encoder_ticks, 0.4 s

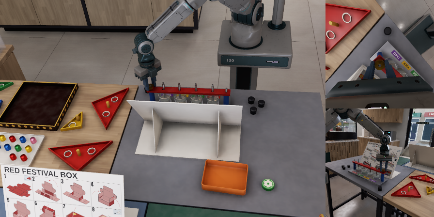R joints 23 43 -32 90 26 54 66, 459 -399 117, 0 -1 -100, -77 64 -1, 28. Torso joints 527. Base. Camera 1676 6 1202, -69 -21 -69, -19 98 -10
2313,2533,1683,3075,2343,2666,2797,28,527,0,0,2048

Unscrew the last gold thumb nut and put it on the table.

2392,2508,1803,3077,2247,2640,2373,0,527,0,0,2048
